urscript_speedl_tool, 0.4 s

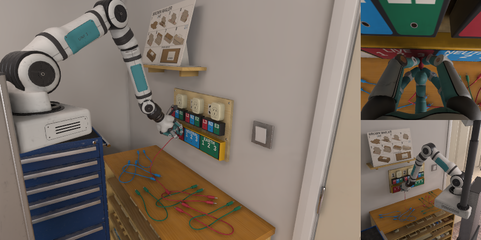R -11 392 1145, 57 72 40, -14 56 -81, 19, tips 0 -18 147, 18 -6 147, 0 13 143, 12 -17 94, -12 2 143. Camera 593, 0 26 97, 100 -2 0

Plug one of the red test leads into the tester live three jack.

speedl(in_tool([0.005, -0.005, 0.012, 0.00, 0.00, 0.00]), a=5)
rq_move(246)
set_thumb([0.000, 0.000, 0.000])
set_index([0.000, 0.000, 0.000])
set_middle([0.000, 0.000, 0.000])
set_ring([0.000, 0.000, 0.000])
set_little([0.000, 0.000, 0.000])
